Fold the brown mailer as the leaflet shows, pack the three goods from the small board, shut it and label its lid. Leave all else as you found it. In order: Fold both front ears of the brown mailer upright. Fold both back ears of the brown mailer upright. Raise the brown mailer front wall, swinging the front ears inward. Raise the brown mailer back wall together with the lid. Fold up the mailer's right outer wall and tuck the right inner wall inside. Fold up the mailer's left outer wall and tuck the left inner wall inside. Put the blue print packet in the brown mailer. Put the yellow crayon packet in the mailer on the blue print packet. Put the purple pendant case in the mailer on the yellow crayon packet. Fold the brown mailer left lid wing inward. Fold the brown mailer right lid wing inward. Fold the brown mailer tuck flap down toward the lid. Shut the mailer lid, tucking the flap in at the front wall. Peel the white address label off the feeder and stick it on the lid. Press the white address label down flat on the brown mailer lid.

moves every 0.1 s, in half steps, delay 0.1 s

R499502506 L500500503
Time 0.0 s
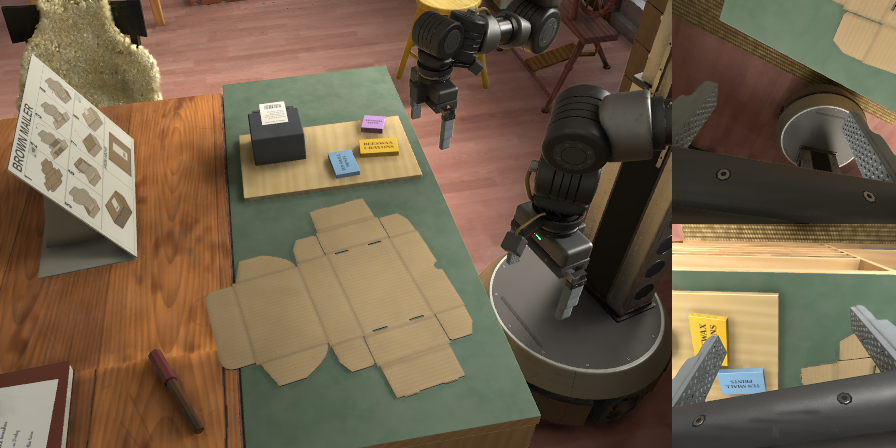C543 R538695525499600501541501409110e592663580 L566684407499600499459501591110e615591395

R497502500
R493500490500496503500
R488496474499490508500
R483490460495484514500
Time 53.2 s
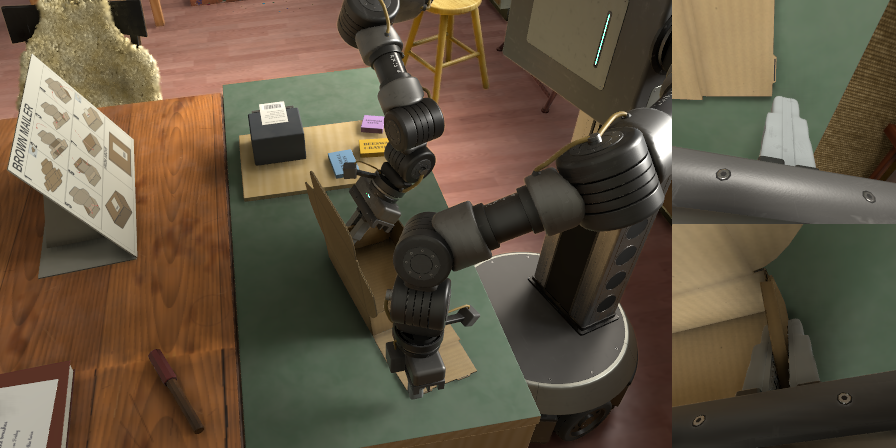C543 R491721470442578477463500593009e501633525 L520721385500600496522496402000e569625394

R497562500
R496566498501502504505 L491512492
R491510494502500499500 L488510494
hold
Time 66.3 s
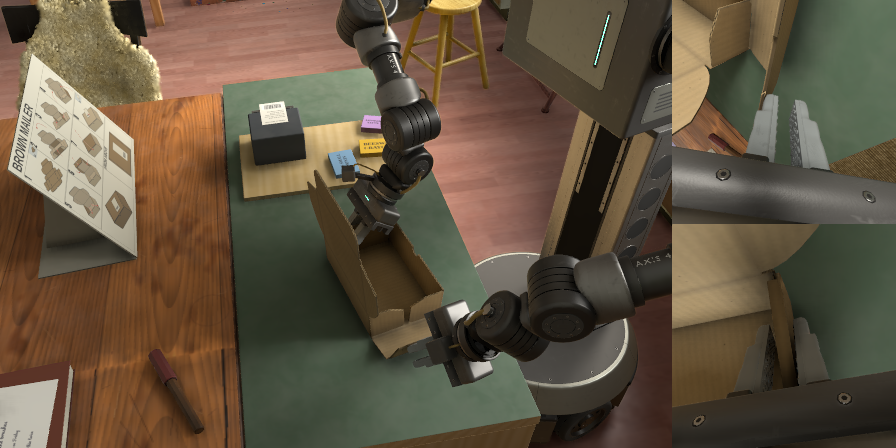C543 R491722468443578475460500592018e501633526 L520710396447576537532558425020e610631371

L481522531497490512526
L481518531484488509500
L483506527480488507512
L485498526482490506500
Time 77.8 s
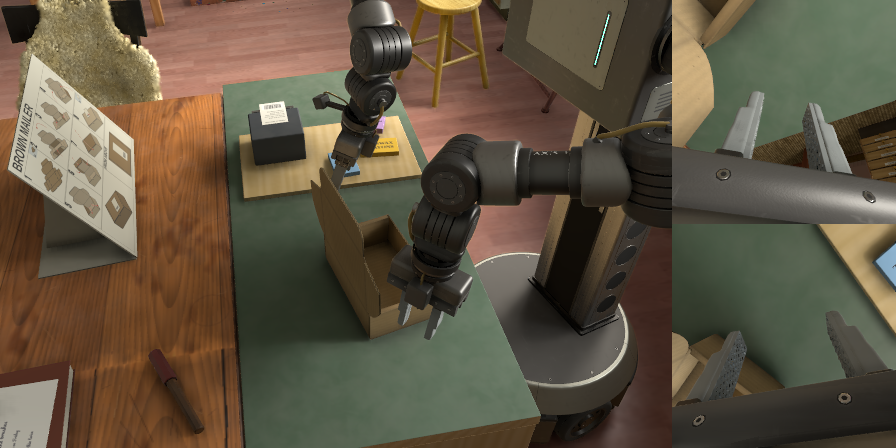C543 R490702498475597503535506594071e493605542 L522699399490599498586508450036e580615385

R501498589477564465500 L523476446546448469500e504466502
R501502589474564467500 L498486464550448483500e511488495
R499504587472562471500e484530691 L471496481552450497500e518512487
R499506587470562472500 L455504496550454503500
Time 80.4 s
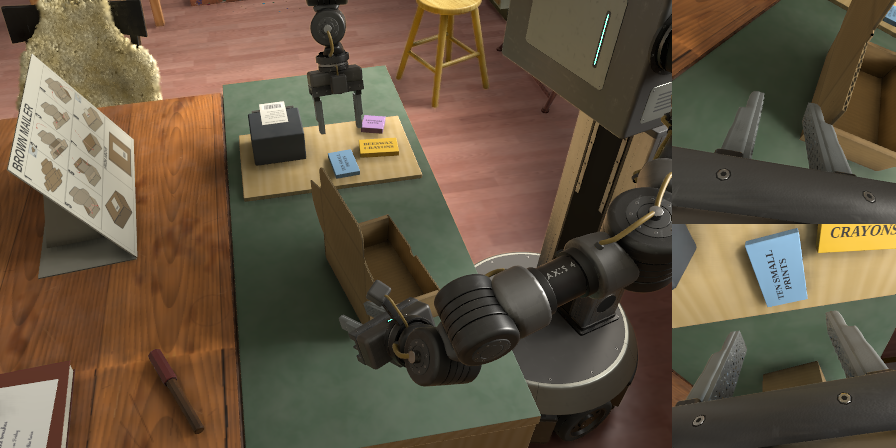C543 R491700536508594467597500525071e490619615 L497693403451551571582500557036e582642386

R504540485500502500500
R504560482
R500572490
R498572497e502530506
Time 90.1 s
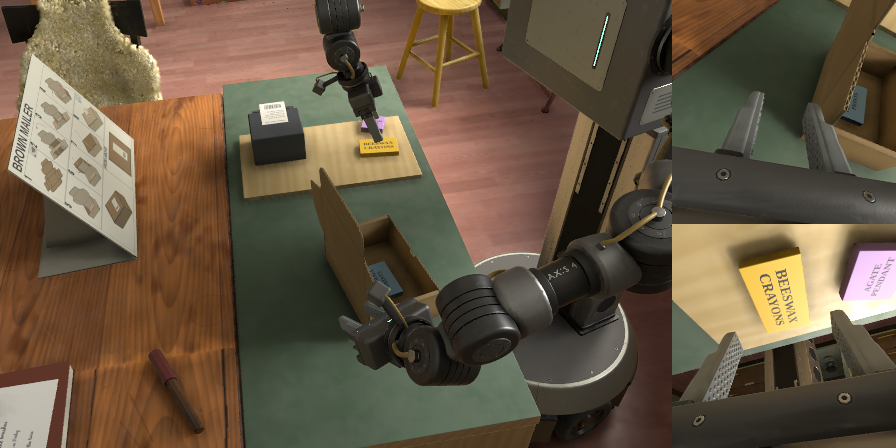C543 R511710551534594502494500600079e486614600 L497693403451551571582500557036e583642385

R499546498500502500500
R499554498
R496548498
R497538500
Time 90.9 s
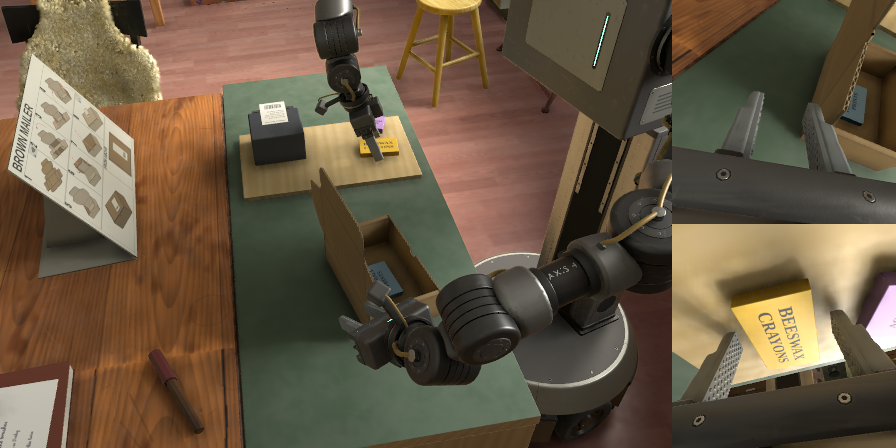C543 R512723551534594501495500600079e485623597 L497693403451551571582500557036e583642385

R497502500500500500497
R497502500500500500497
hold
R496504498500500500497
hold
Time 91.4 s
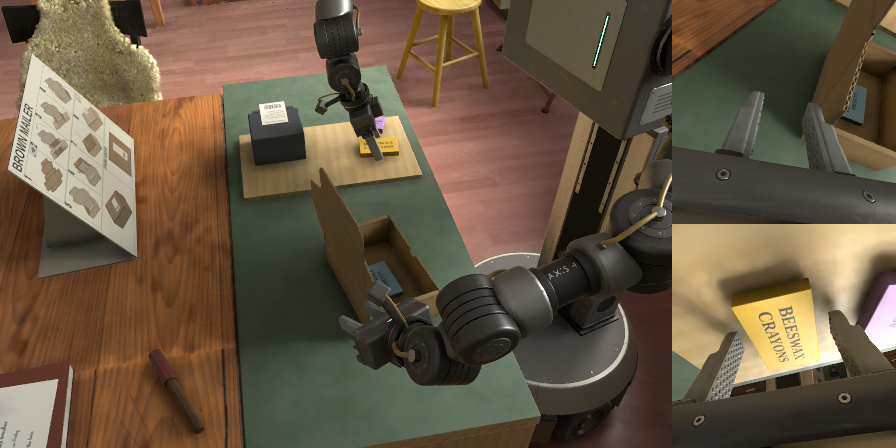C543 R512723551534594501495500600076e485623597 L497693403451551571582500557036e583642385

R497504500502500499497
hold
R497504500500500500497
hold
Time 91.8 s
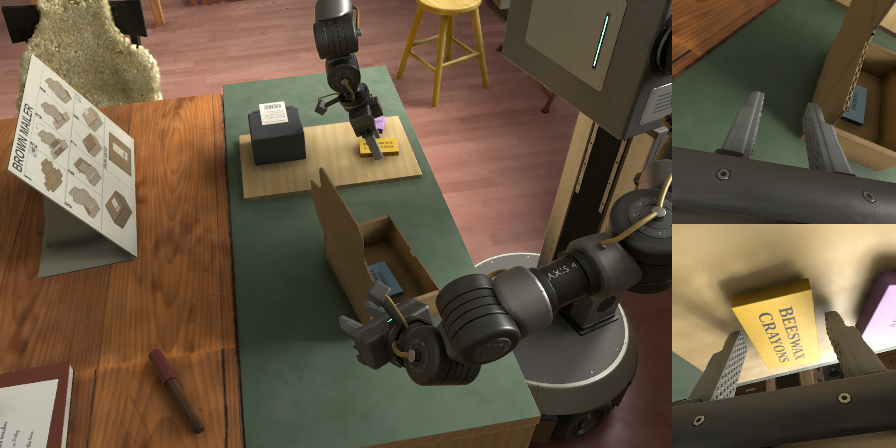C543 R512723551534594502495500600070e485623597 L497693403451551571582500557036e583642385

R497504500500500500497
hold
R496504498500500500497
hold
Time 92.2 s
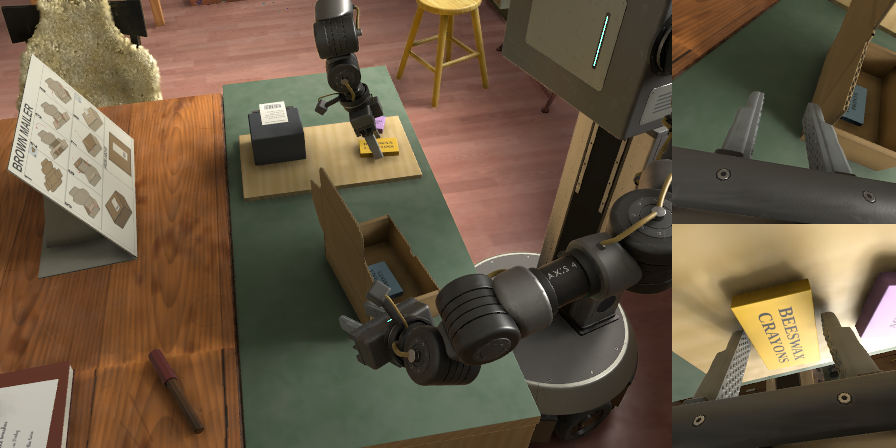C543 R512723551534594501495500600064e485623597 L497693403451551571582500557036e583642385

R497504500500500500497
hold
R497502500502500499497
hold
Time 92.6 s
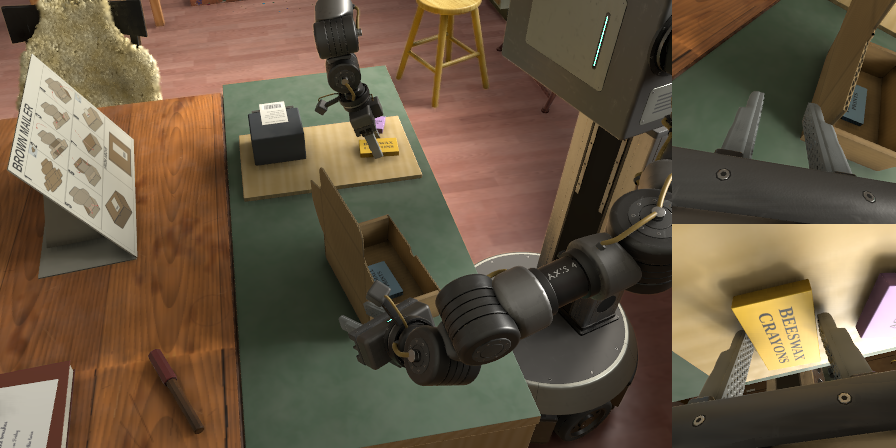C543 R512723551534594501495500600058e485623597 L497693403451551571582500557036e583642385

R496504498500500500497
hold
R497504500500500500497
R497504500500500500497
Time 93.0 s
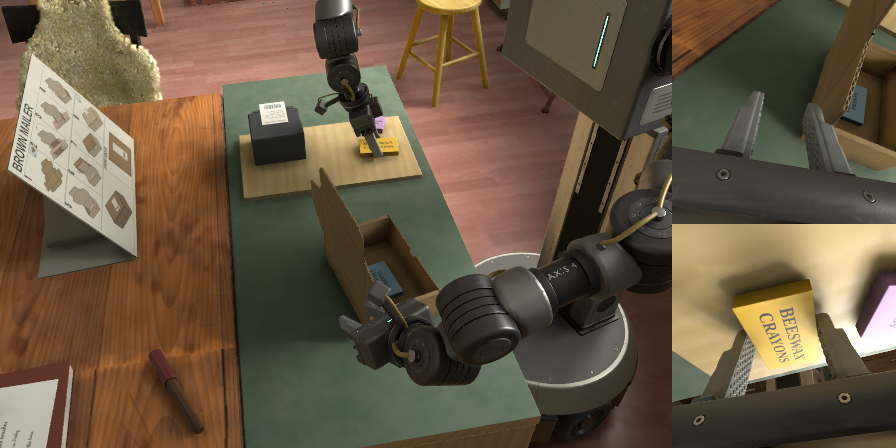C543 R511723550534594501495500600054e485623597 L497693403451551571582500557036e583642385

R497504500500500500497
R497504500500500500497
R497504500502500499497
R497504500502500499497
R496504498500500500497
R496498498500500500497
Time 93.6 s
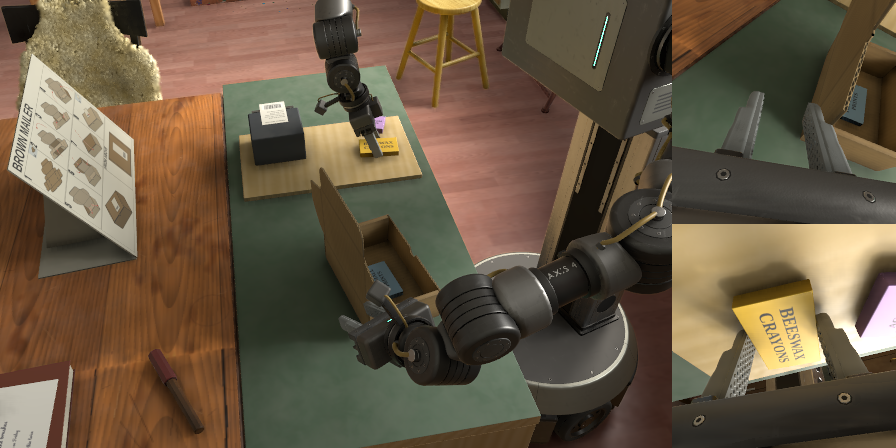C543 R512723551534594502495500600054e485623597 L497693403451551571582500557036e583642385

R497472500501500502497
R498442494501502502497e508446524
R498428467500512500497e507436510
R498434432502524499497
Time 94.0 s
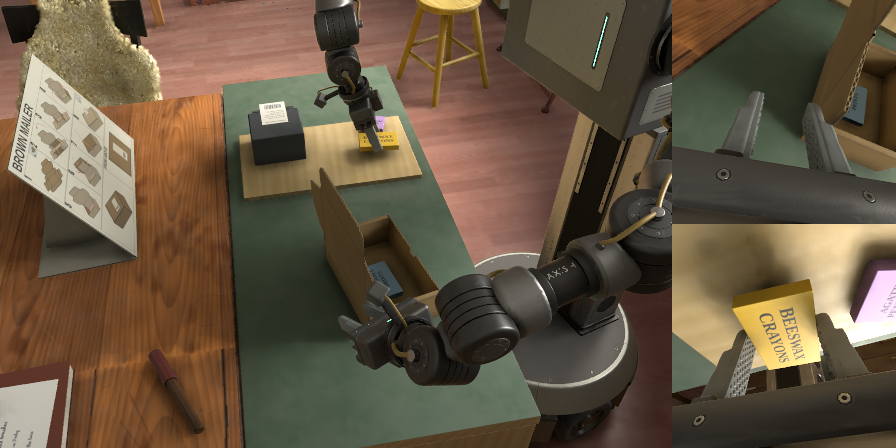C543 R511717550534594501496500600054e485618598 L497693403451551571582500557036e583642385

R494460398502534499497 L494508495
R494488373500542500497
R493500362499546498497
R493502359499548498497e497504425
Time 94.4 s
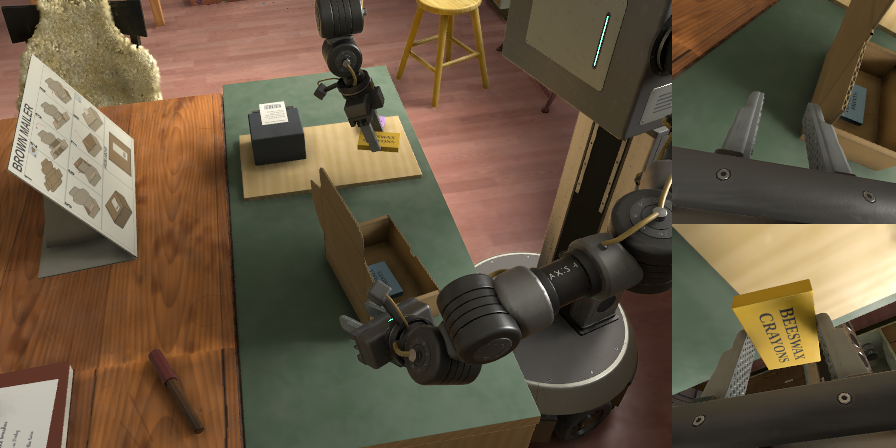C543 R511707530533594494519500598054e484614588 L497693403451551571582500557036e583642385

R494502360500548500497e500502423
R494500360498548501497e506506421
R494502360498548501497e509508421
R493504359500548500497e517508411
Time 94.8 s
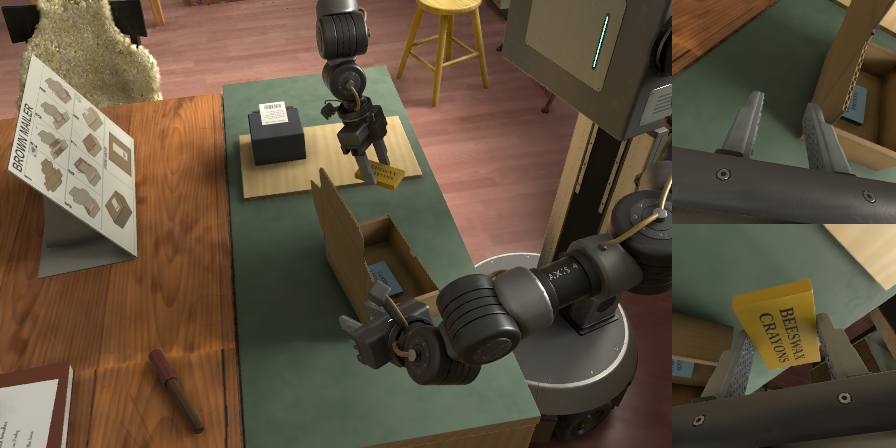C543 R510706501529594483552500586054e484617568 L497693403451551571582500557036e583642385

R492504360500548500500e523508409
R492504360498548501500e530506409
R493504366498546501500
R493506376498542501500
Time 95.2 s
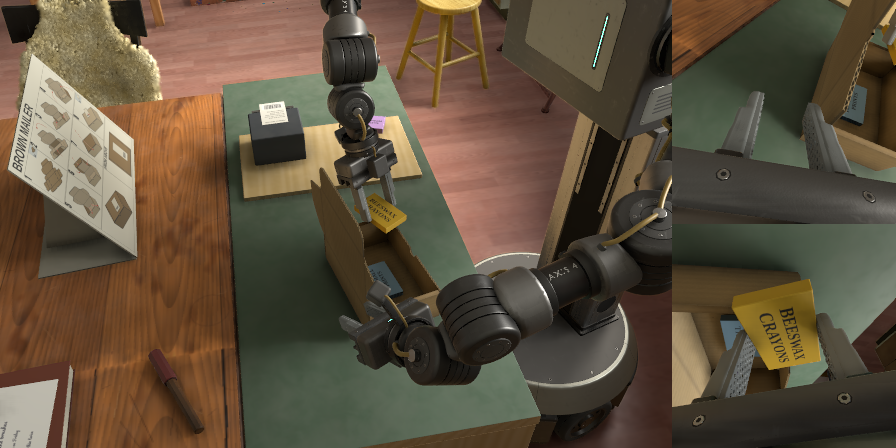C543 R509706472521594474578499562054e489621546 L497693403451551571582500557036e583642385

R493506399498534501500
R494504425498526501500
R494504458500514500500
hold
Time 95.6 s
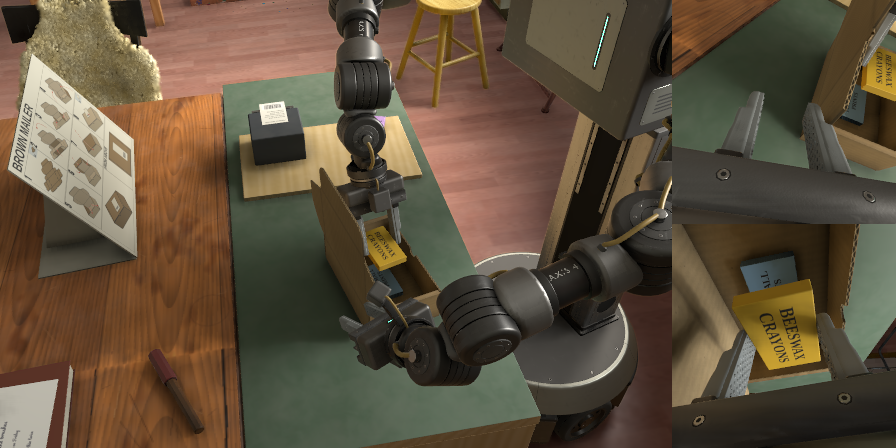C543 R509706450514594469591500540054e498625530 L497693403451551571582500557036e583642385

hold
hold
R496534498500500500500
R496562498
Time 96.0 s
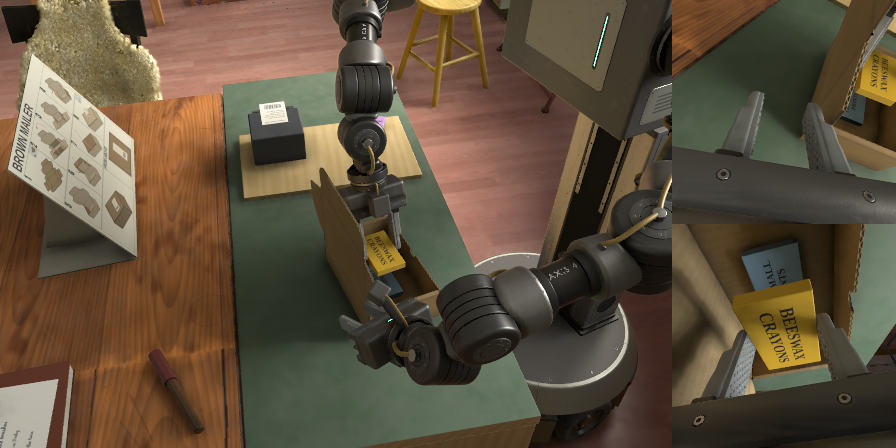C543 R509706449513594468592500539054e499625528 L497693403451551571582500557036e583642385

R498572497
R496562495
R496548498e497510502
R496534498500502500514
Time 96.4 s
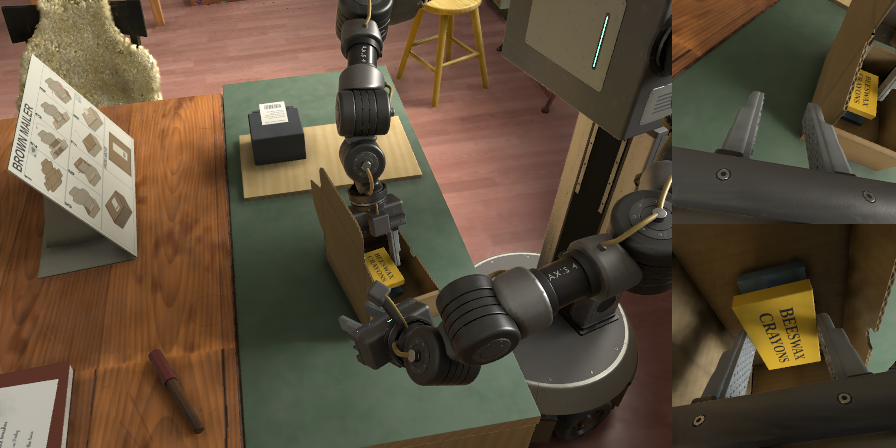C543 R509719449513594468592500539054e500634527 L497693403451551571582500557036e583642385

R498518497
R498510497500500500500
hold
hold
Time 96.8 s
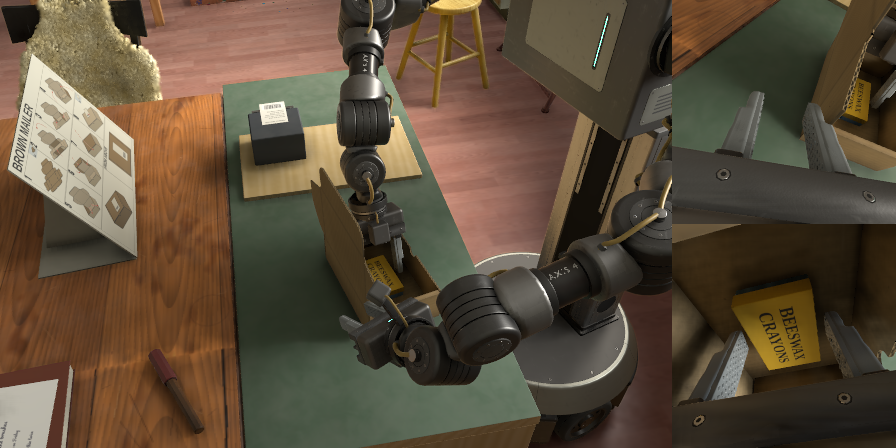C543 R509723449513594468592500538068e501636526 L497693403451551571582500557036e583642385

hold
R498474497
R498442501500500500509
R499420516500496500500
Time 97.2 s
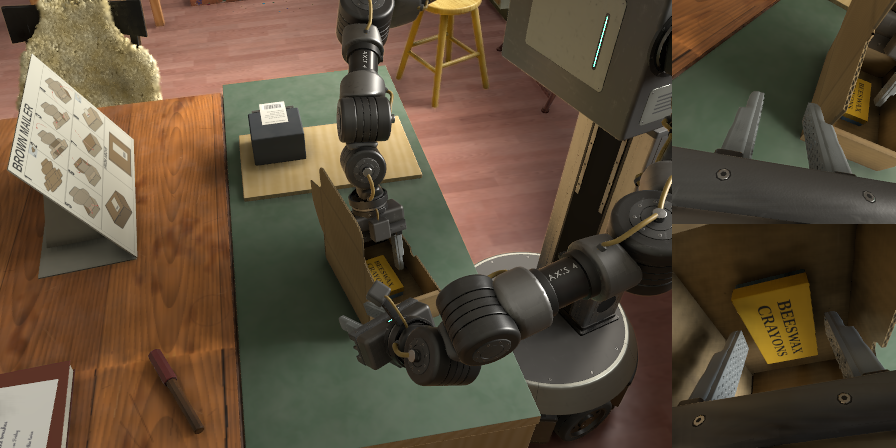C543 R509719449513594468592500538068e500635527 L497693403451551571582500557036e583642385

R500420537502490499500
R498448576502482499500
R497484611502474499500e446458609
R495502632502470499500e450468621
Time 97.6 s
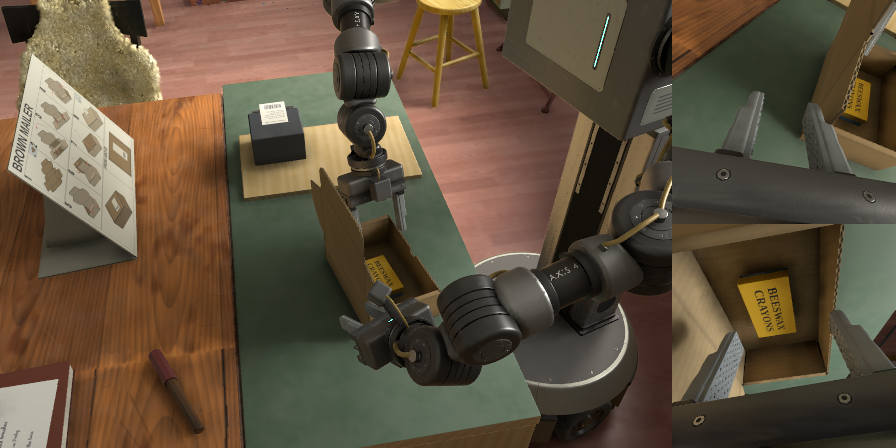C543 R509705461515594470588501547077e494624536 L497693403451550571582500557036e583642385

R495504638502468499500e458472625
R497504634500468497500e466476626
R498506633500468497500e477480624
R498506636502468499500e485476622
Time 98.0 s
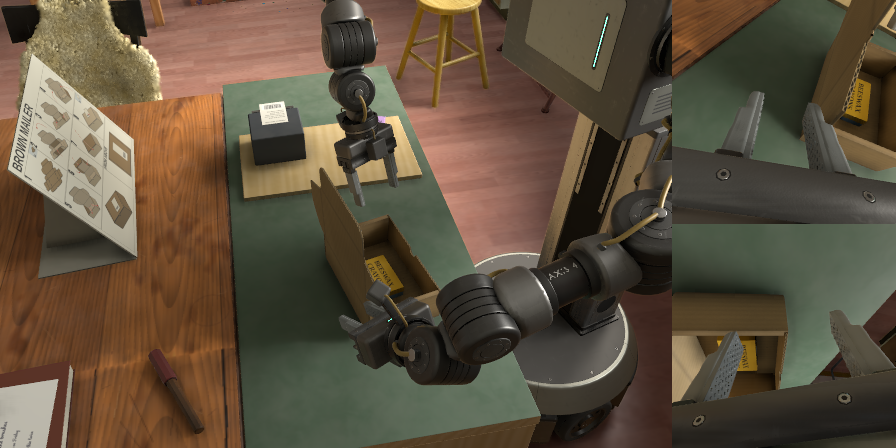C543 R509704490522594474576501565077e485620561 L497693403451551571582500557036e583642385

R497508634502468499500
R498510636502468499500
R498512636502468499500
R495514635502468499500
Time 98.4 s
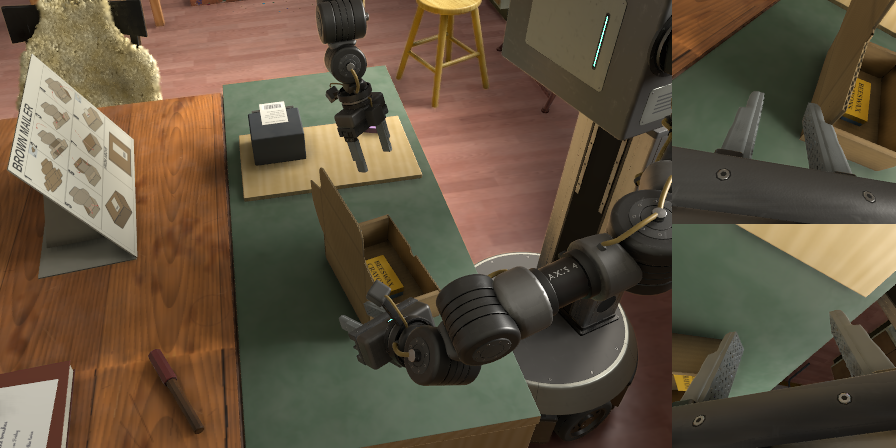C543 R509705518527594480558501581077e483618585 L497693403451551571582500557036e583642385

R497516634502468499500e524484614
R498518636502468499500
R497516631502468499500
R496514630502470499500
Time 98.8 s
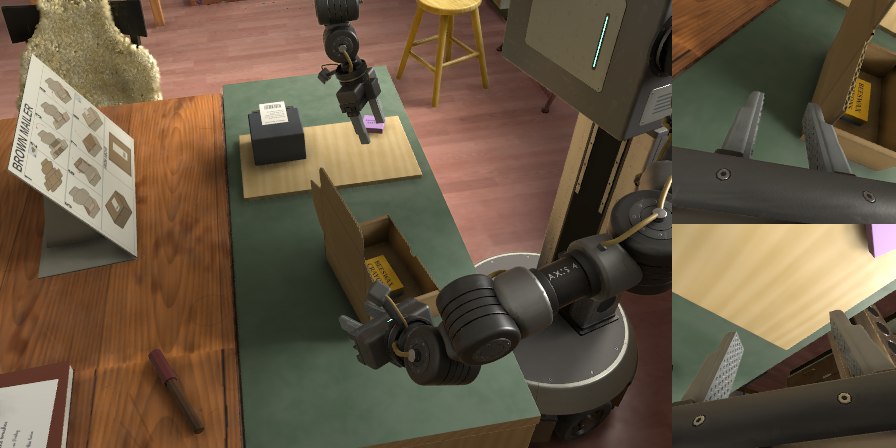C543 R509708547531594487538501593077e487617607 L497693403451551571582500557036e583642385

R496514620502472499500
R498512598502476499500e542492588
R497510574502482499500e537494564
R496508538502490499500e525496541
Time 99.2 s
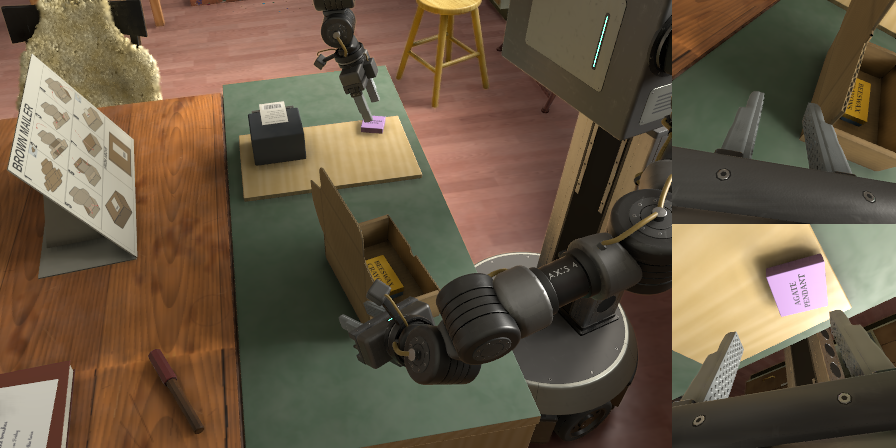C543 R509710571533594493520501598077e495618625 L497693403451551571582500557036e583642385

R497506512e516492525
Re513494521
hold
hold
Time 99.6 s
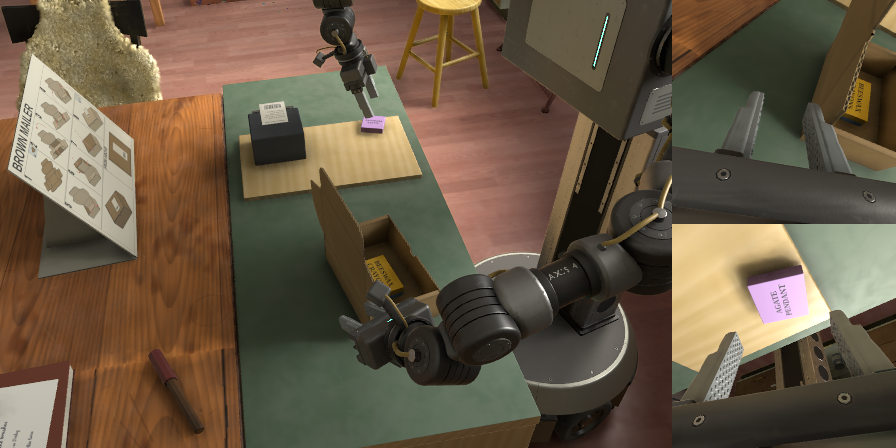C543 R509710574534594494517500599077e496617628 L497693403451551571582500557036e583642385

R497526500
R498546497500502500500
R498552497e509536518
R498548497
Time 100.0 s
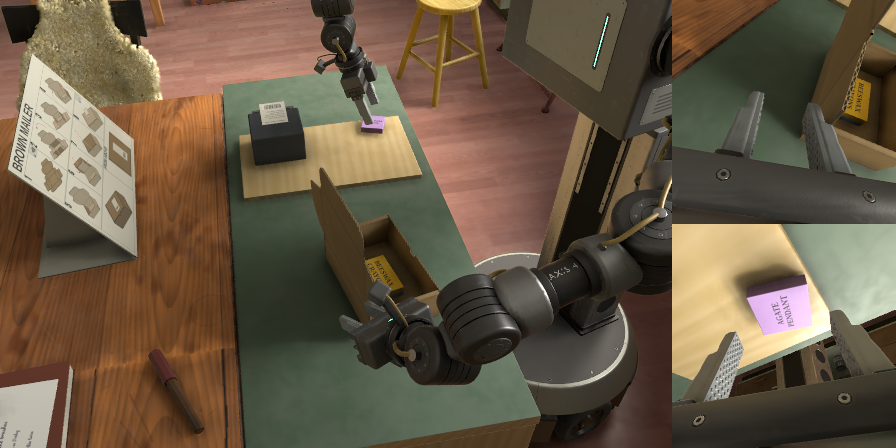C543 R509716574534594494518500598077e496620627 L497693403451551571582500557036e583642385

R498540501
R497530500
R497518500
hold
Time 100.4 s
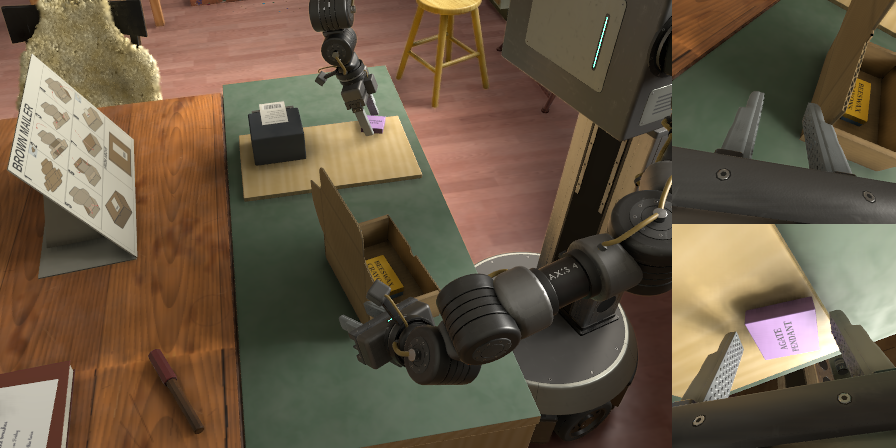C543 R509723574534594494518500598077e495626626 L497693403451551571582500557036e583642384

hold
R497504500500500500497
R497504500500500500497
hold
R497502500500500500497
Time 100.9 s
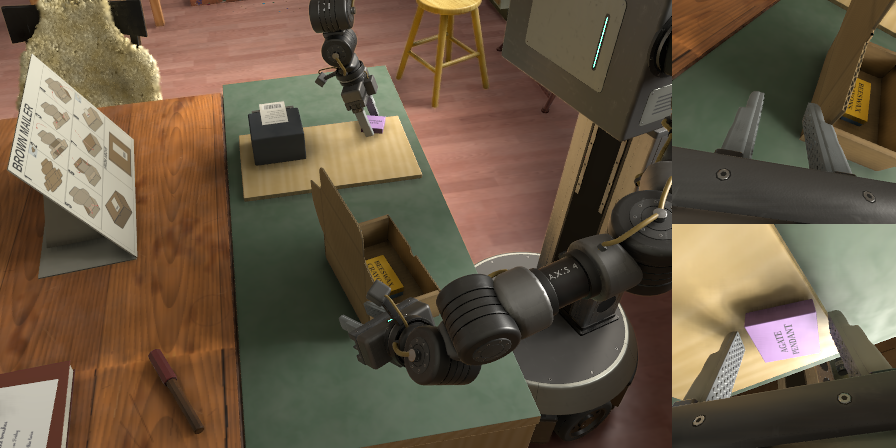C543 R509723574534594494518500598074e495627626 L497693403451551571582500557036e583642385

hold
R497504500502500499497
hold
R497504500500500500497
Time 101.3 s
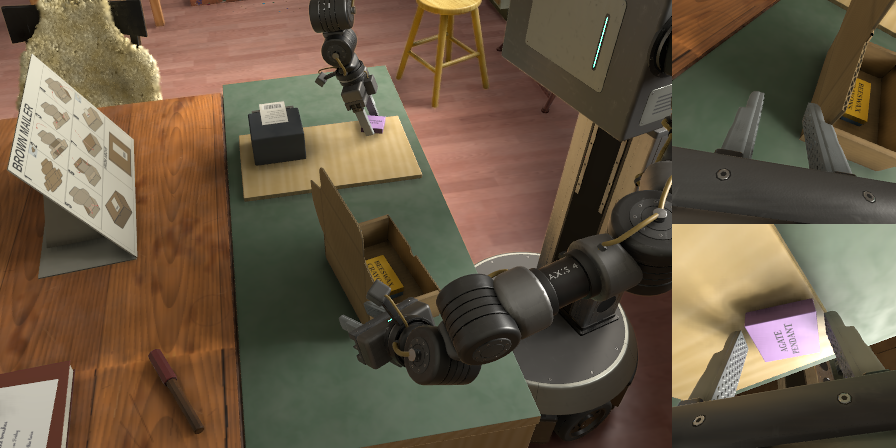C543 R509723574534594494518500598069e495626626 L497693403451551571582500557036e583642385

hold
R497502500500500500497
hold
R497504500500500500497
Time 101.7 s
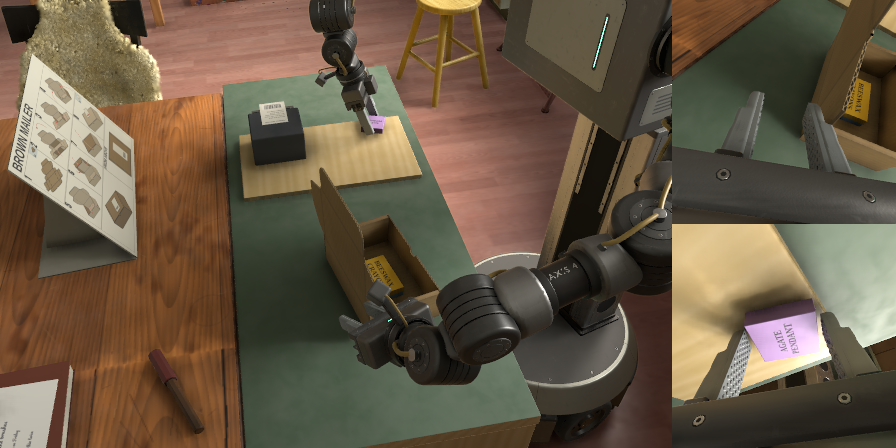C543 R509723574534594494518500598063e495626626 L497693403451551571582500557036e583642385

hold
R497504500500500500497
hold
R497504500502500499497
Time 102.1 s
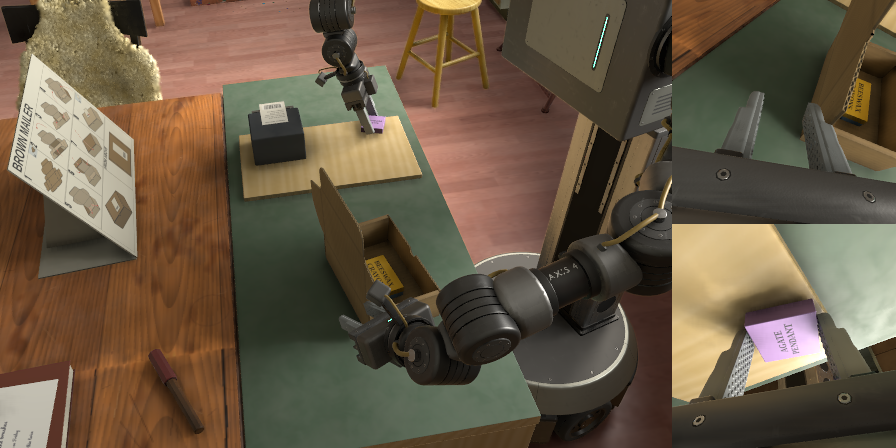C543 R509723574533594494518500598057e495627626 L497693403451551571582500557036e583642385

hold
R497504500500500500497
hold
R497504500500500500497
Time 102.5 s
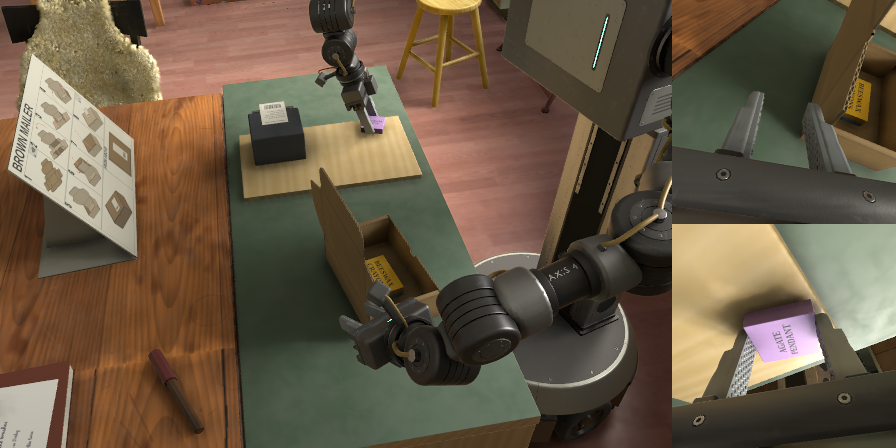C543 R509723574533594494518500598053e495627626 L497693403451551571582500557036e583642385

R497504500500500500497
R497504500500500500497
R497504500500500500497
R497504500500500500497
R497504500500500500497
R497498500500500500497
R497472500500500500497
R496444495500502500497
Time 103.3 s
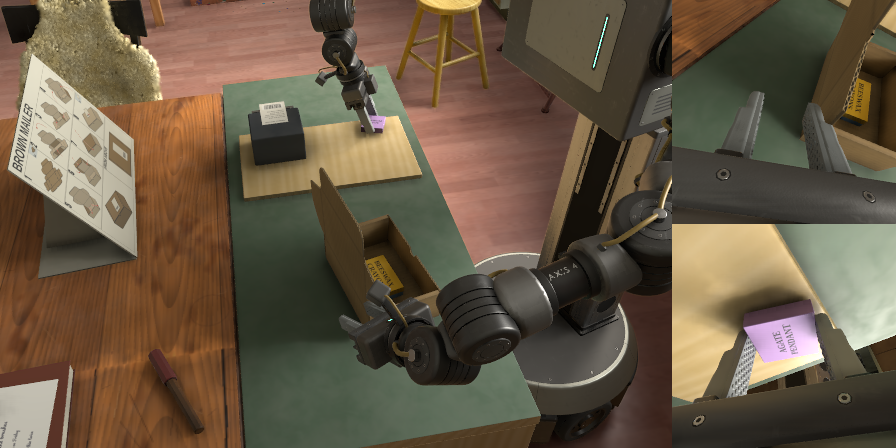C543 R509722574533594494518500598052e495626626 L497693403451551571582500557036e583642385

R498430470502506499497
R498432440502512499497
R497458405502520499497e480472460
R497486381499528498497e472482438
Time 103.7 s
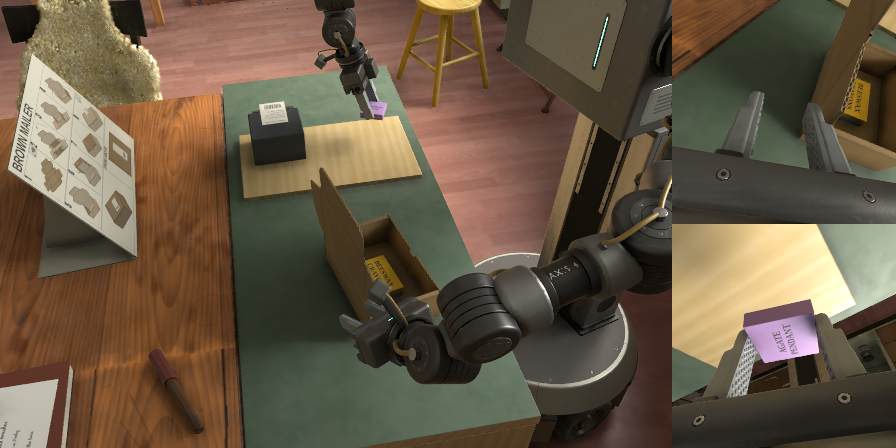C543 R509708565532594492524500597052e495620625 L497693403451551571582500557036e583642385

R497500368499530498497 L492508493
R498502365500530500497
R497504368500530500497
R496502366499532498497
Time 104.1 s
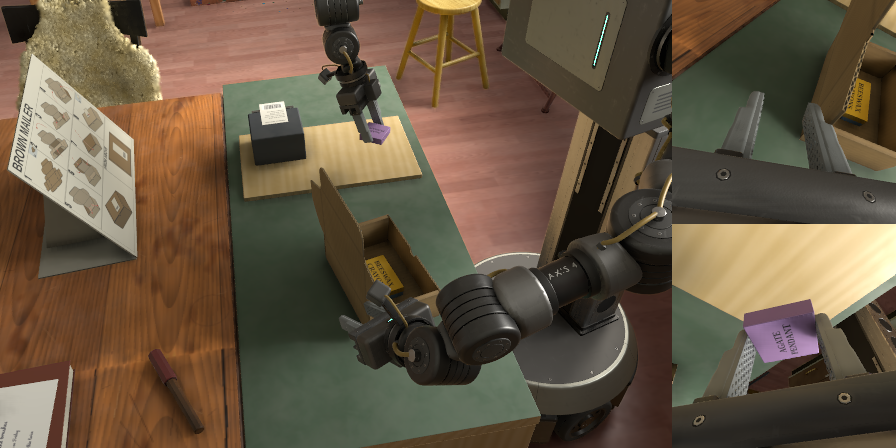C543 R509707538530594486544499590052e487619605 L497693403451551571582500557036e583642385

R496502366499532498497e487496411
R496502366498530501497
R496502366498530501497
R496502366498530501497
